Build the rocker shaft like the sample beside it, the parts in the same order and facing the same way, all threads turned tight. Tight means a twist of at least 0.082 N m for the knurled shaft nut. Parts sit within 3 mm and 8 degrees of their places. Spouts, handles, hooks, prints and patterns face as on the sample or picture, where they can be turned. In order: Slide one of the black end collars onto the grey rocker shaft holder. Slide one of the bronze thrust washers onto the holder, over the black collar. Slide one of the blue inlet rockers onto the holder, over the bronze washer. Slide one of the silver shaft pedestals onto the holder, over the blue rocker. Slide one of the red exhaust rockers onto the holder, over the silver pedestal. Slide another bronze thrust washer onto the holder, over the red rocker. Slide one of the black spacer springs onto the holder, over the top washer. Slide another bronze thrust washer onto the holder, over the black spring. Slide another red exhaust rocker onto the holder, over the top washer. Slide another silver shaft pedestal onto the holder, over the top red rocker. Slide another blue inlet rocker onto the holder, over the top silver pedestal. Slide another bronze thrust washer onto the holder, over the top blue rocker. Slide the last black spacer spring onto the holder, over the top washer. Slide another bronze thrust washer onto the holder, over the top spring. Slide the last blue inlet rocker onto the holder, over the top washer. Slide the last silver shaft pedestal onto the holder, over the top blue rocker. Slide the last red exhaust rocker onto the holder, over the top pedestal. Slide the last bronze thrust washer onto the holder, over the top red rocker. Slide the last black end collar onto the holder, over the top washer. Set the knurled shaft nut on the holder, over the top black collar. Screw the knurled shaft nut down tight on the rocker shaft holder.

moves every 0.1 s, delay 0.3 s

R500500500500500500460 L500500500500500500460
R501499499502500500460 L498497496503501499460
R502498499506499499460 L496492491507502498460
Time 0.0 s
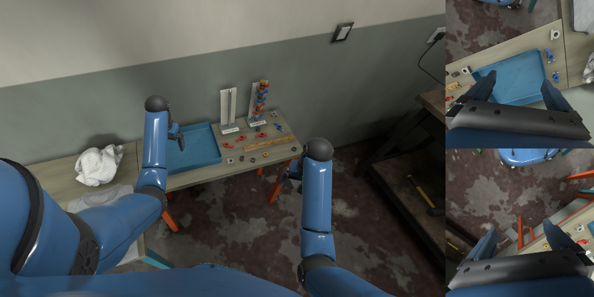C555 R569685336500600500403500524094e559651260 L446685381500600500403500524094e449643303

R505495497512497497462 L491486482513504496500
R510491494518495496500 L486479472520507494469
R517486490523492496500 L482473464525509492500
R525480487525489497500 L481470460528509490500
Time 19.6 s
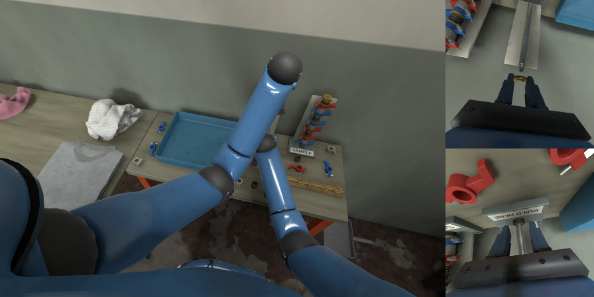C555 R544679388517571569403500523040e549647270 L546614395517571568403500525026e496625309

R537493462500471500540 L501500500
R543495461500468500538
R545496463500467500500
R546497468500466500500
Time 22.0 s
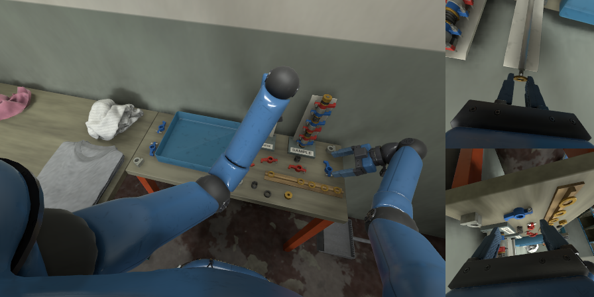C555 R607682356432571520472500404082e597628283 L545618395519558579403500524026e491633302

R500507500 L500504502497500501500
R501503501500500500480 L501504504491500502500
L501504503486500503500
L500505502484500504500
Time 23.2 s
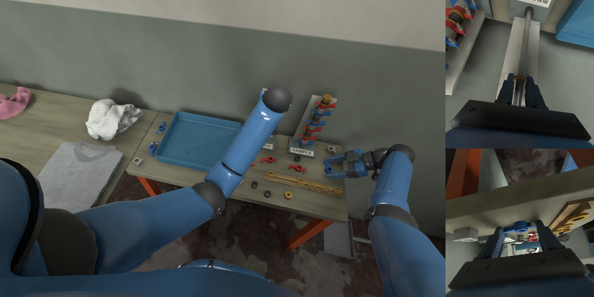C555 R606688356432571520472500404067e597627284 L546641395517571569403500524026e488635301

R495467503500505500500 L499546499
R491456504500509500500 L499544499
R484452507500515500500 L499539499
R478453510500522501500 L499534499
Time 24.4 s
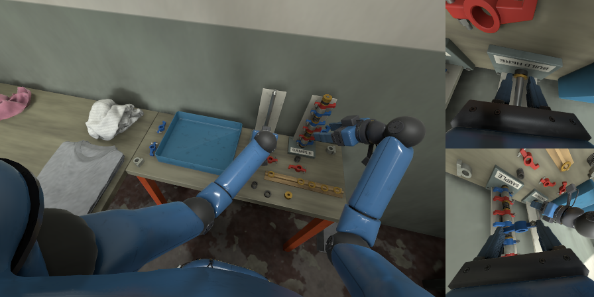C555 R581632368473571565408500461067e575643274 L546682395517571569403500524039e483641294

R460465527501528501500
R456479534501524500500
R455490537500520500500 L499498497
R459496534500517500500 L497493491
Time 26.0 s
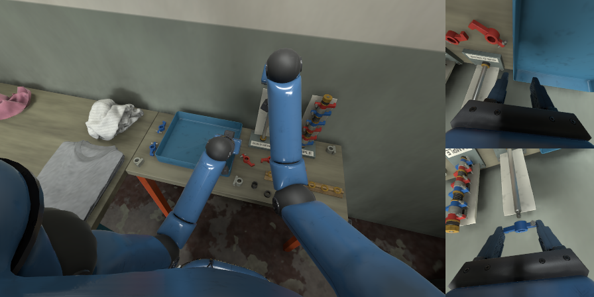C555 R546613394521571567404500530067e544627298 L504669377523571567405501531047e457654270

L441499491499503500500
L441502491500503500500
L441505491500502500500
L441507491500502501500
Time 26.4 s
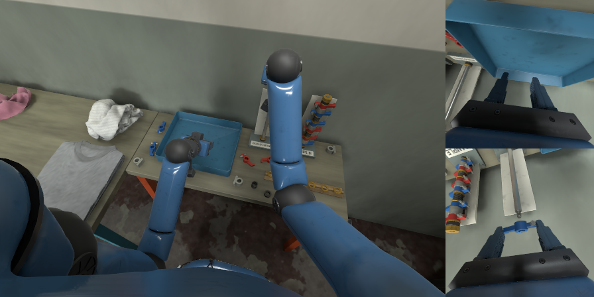C555 R546613394521571567404500530067e544627298 L477667373526571566407500536047e451655261

L442510491500503501500
L442511491500503500500
L441510492500503500500
L441510492500503501500
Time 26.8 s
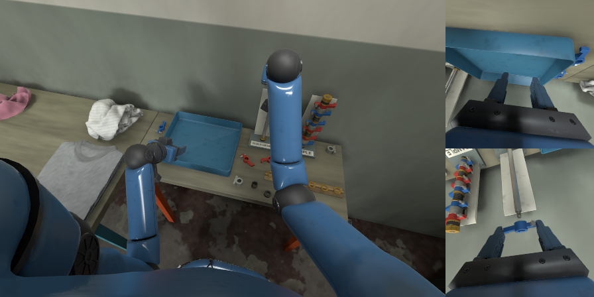C555 R546613394521571567404500530067e544627298 L451670369529571565408500540047e451655257

L445510491499502501500
L451509492499502501500
L461507494
L475505496
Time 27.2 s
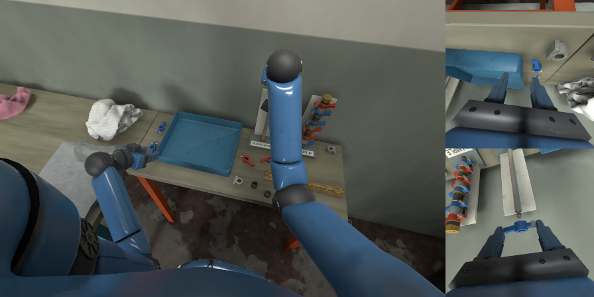C555 R546613394521571567404500530067e544627298 L423675364532570563411500545047e448655262

L487502498500501500500
L494501499
hold
hold
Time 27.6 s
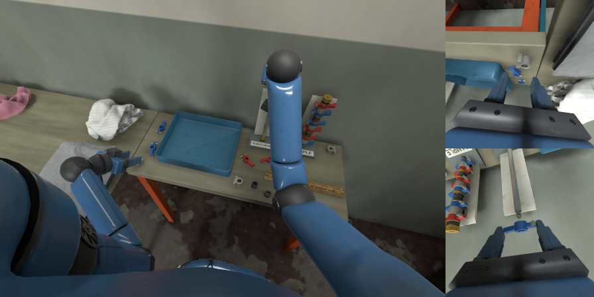C555 R546613394521571567404500530067e544627298 L413676363533570563411500547047e444655267

hold
R500505500 L502505504
R500511500 L504512507500499500500
R500515500 L504518507
R500517500 L503521506
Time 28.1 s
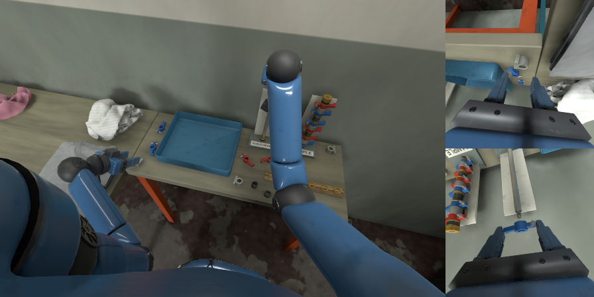C555 R546613394521571567404500530067e544627297 L413677363533570563411500547047e443655267

R500520499 L502517504
R500523499 L501512501
R500534500 L500507500
R500543500500500500504 L500503500500499500482
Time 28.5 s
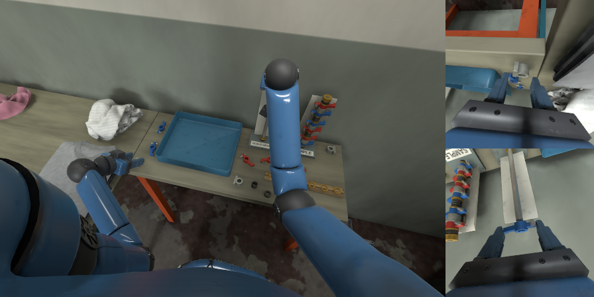C555 R546621394521571567405500530067e545631294 L414686366533571563411500546047e444655267

R500547499
R500548499
R500549500
R500548500
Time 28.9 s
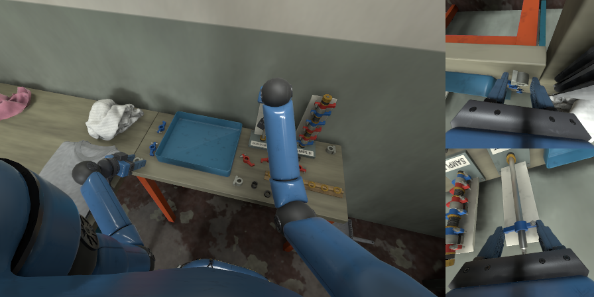C555 R546640394521571567405500530067e546637286 L415688366532571563411500545047e444655266

R499548499
R499548499
R500544499 L500500500500500500494
R500538499 L499499499
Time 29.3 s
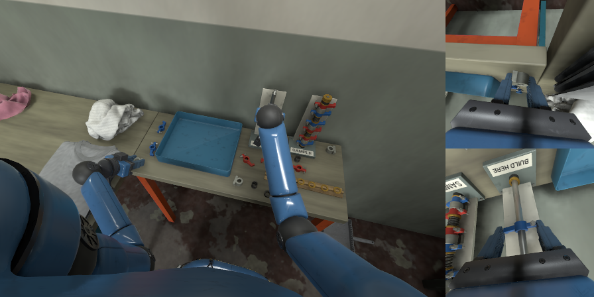C555 R546659394521571567405500530067e547642279 L415688366532571563411500545033e444655266

R500526499 L499494499500499500500
R500515499500500500514 L500489500500497500500
R500506499 L500492500500489500500
L499497500500481500500
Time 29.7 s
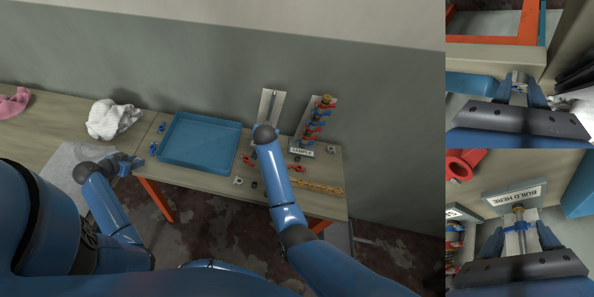C555 R546678394521571567405500530067e548644276 L414687366532571563411500545032e444655266

L499498500500475500500
L498499500500471500500
R500500500 L498500500500469500500
L498500500500469500500
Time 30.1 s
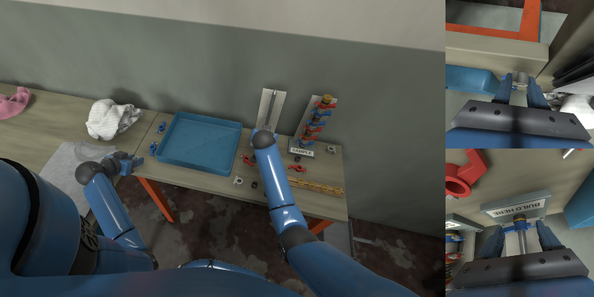C555 R546680394521571567405500530081e548644275 L414685366514571569402500519032e449655260

L498500500500470500500
R499499499 L498499500500470500500
R498496493 L497499500500469500500
R496492485 L497499500501470500500
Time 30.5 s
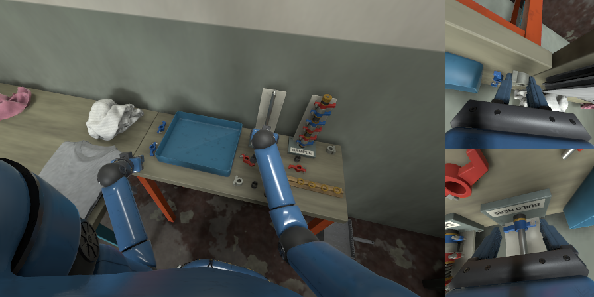C555 R546681394521571567405500530081e548644276 L413685367485571569402500478032e453655253

R495487476500498500500 L498499500501474500500
R496485470500495500460 L498501500500480500500
R504490474500488500460 L499505499500488500500
R514497479500481500460 L499509499500495500515
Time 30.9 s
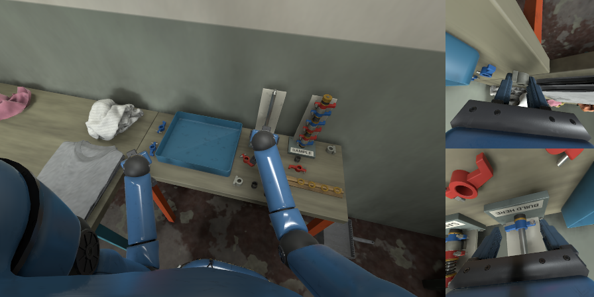C555 R545678389521571567404500529081e548647270 L412685367456571556422500438032e451655257

R523501481500475500500 L500507499
R527502480500470500466
R528501480500468500500
R528501480500468500500 L500500500
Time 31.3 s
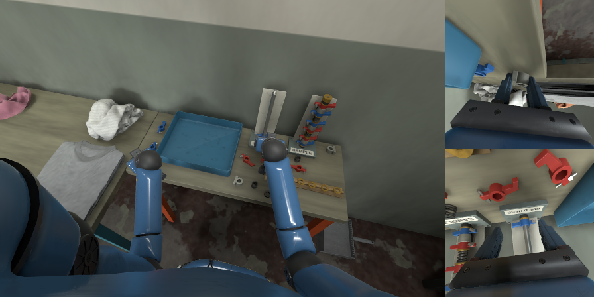C555 R549675378505571570400500507061e554652258 L412688367448571548432500426032e451655260

R527502480500467500500
R527501480500467500500
R527501480500467500500
R527501480500468500500 L500498500
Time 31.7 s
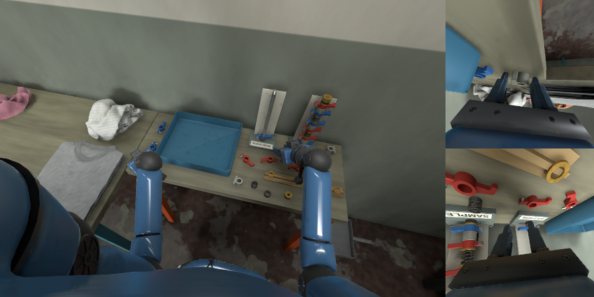C555 R561676369472571564409500460034e562652256 L412688367448571548432500426047e451655260

R525501482500471500500 L500491500
R521501484500476500500 L500484500
R514500489500483500500 L500480500500504500500
R508500493500489499500 L500480499500509500500
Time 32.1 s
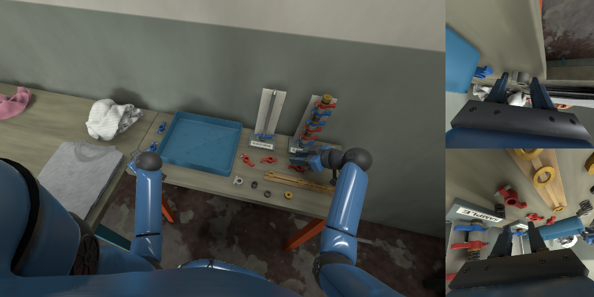C555 R573676360444571543439500421034e572648265 L412687367448571548432500427047e451655260

R504500497 L499487498500517500500
L499495498500526500500
L499498498500530500500
L500499498500532500500
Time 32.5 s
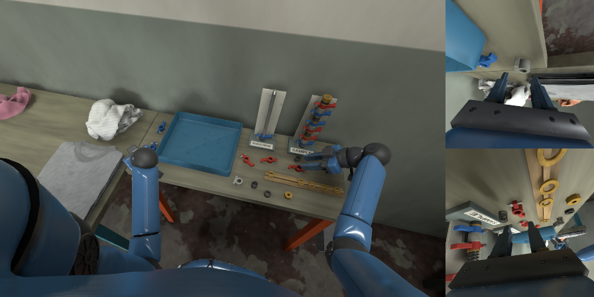C555 R579676355436571529459500409034e577645269 L412679366453571553425500434047e451655257

L500499498500533500500
L500498498500533500500
L501498499500533500500
L501498499500533500500
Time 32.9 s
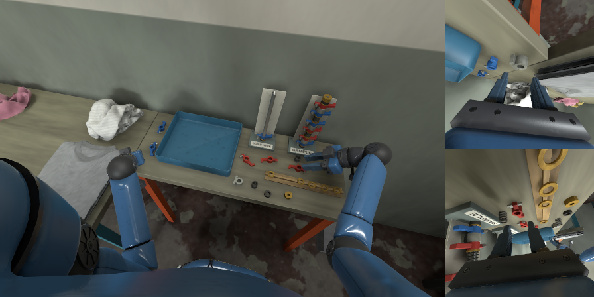C555 R579676355436571529459500409034e577645270 L412678366482571568403500475047e452655255

L501498498500533500500
L500498498500533500500
L500498498500530500500
L500498498500525500500
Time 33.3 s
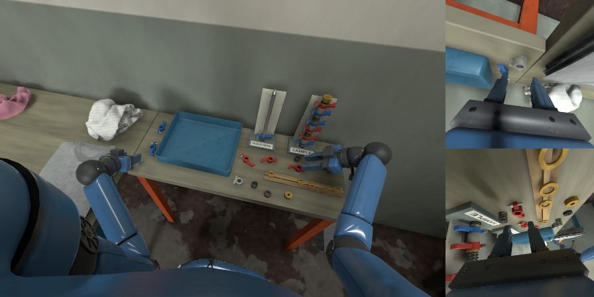C555 R579676355436571529459500409034e577645269 L412677365518571568403500525047e446655264

L500499499500517500500
L500499499500510500500
L501499499500505500500
hold
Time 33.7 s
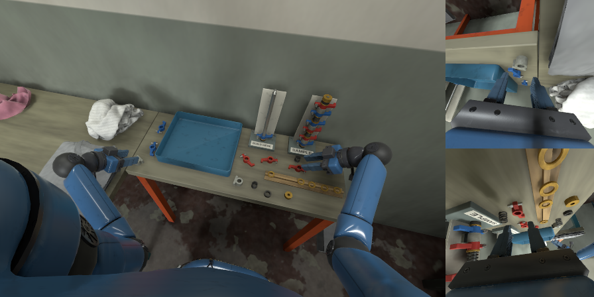C555 R579676355436571529459500409034e577645269 L412677364546571554423500564047e437653274

L500500500
hold
hold
R496505501 L502506503500501500500
R493512503 L504512505500502500500
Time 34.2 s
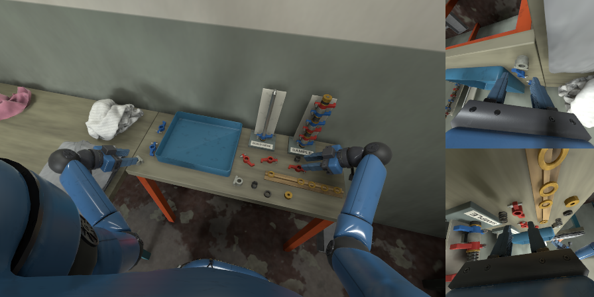C555 R579676355436571529459500409034e577645269 L412677364548571552426500568047e436653275

R492518504 L505518506
R493521503 L505521505500501501500
R496518501 L503518502
R499513500500500500500 L501512500
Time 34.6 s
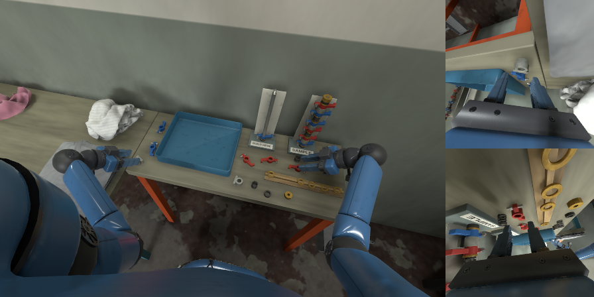C555 R576682357436571529459500409034e576645269 L414683366549571551428500569047e436652275

R500507500 L500507500500500500500
R500502500500500500486 L499503500500500500482
R500500500
hold
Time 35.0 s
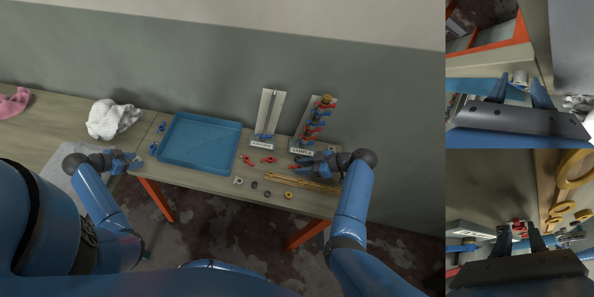C555 R576688357436571529459500409034e576645270 L414688366549571551428500570047e436653275

hold
hold
hold
R500499500500500500494 L500498500
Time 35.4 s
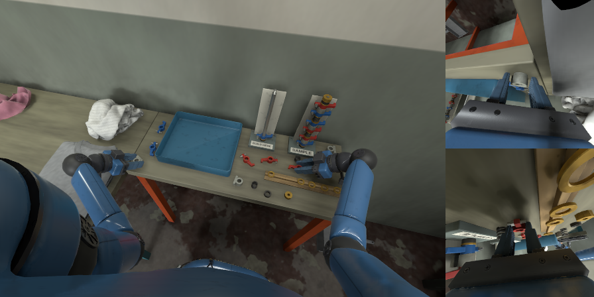C555 R576688357436571529459500409025e576645269 L414688366549571551428500569035e436653275

R501494500500501500500 L500491500500500500492
R503489500500505500500 L501483500
R508492499500514500500 L507472501
R513497500500522500500 L514463503500499499500
R517499500500528500500 L529464506500497499500
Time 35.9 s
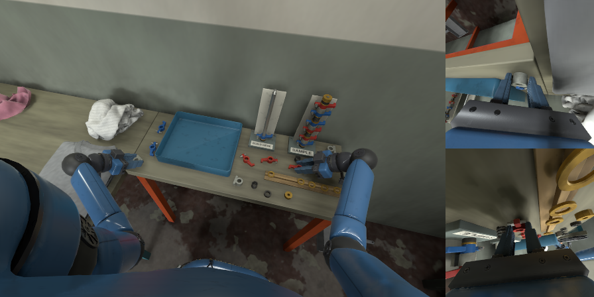C555 R576685357437571531456500410025e575645268 L414684366549571551428500569035e436652275

R519499500500532500500 L543469509500496500500
R519500501501533500500 L550471510500495500500
R519500501501533500500 L551471510501495499500
R518499501500533500500 L551471511501495499500
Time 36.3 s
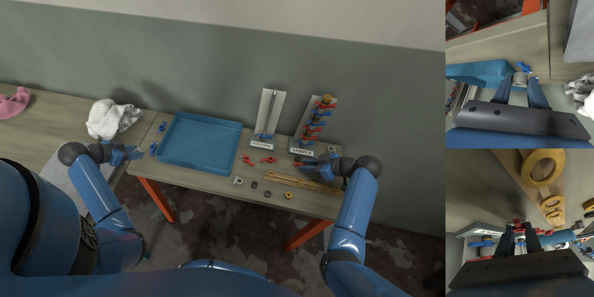C555 R582685357451571551428500431025e570651257 L424671369547571552426500567035e440653275

R519499501500533500500 L551471511500495499500
R519500501500532500500 L551471511500495500500
R518500500500532500500 L551471511500495500500
R516499500500529500500 L551471511500495499500
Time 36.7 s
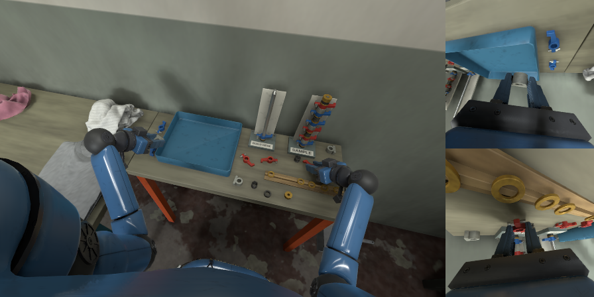C555 R591684358483571568403500476025e563654247 L447658373542571556420500560035e446654274

R513500500501523500500 L551471511500495499500
R508505500501514500500 L551471511500494500500
R503510500500506500510 L550471511501494500500
R501508500499502500509 L551471511501495500500
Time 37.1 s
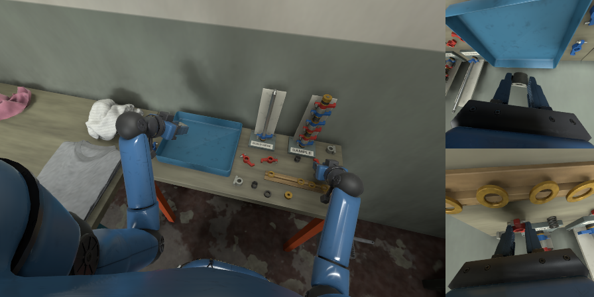C555 R599684358517571569403500525025e560655244 L473643379537571560415500553035e451652282

L551471511500495500500
L551471511500495499500
L551472511500495499500
L551472511500495500500
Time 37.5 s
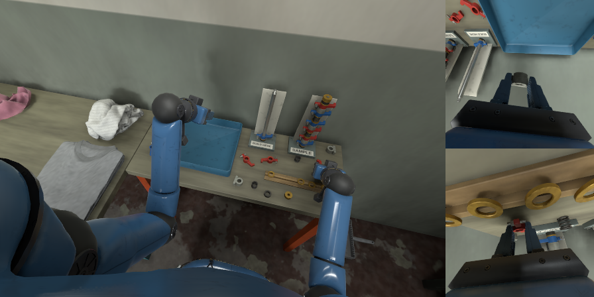C555 R600688358522571567405500530025e560655244 L495630384531571563411499545035e462647294

L551472511500495500500
L553477511500494500500
R500499499 L554482511501493500500
R500492500 L550489511501493500500
